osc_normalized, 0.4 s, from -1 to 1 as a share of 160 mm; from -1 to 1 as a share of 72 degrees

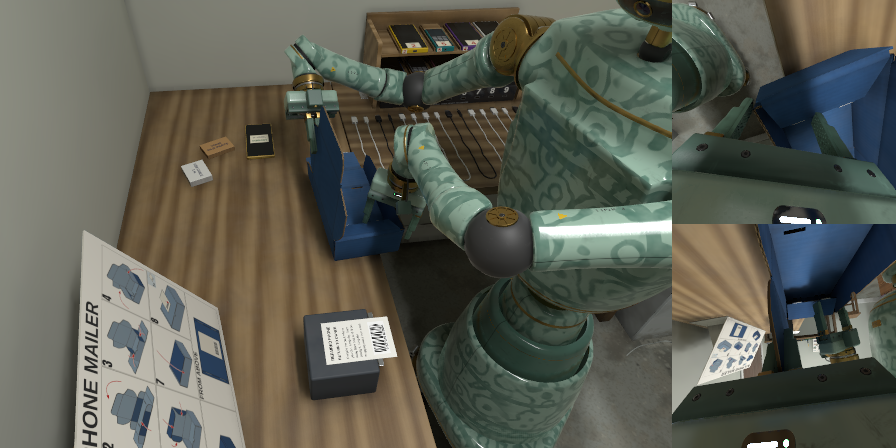R 440 -367 145, 14 80 -59, -99 11 -9, 3. L 346 -184 52, 12 -7 -99, 75 -65 14, 82. Base. Camera 717 423 766, -27 -65 -71, -93 36 3

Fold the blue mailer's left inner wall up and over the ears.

[0.000, 0.000, 0.000, 0.000, 0.000, 0.000, 1.00, 0.248, 0.059, -0.011, 0.105, -0.221, -0.421, -0.50, 0.000, 0.000, 0.000]
